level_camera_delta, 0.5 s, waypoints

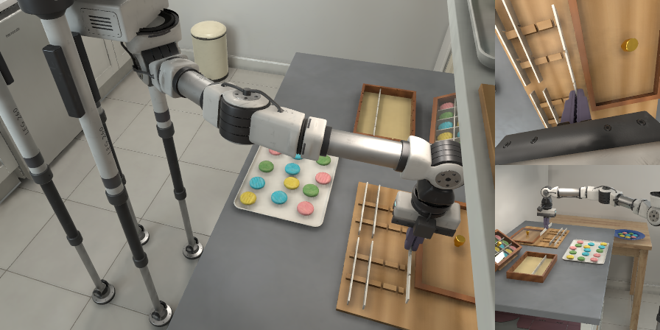R 326 696 485, 1 100 0, 95 -1 -32, 2. Base. Camera 758, -1 69 72, 100 2 0

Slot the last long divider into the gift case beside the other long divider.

R538484685501499500498 B500500500
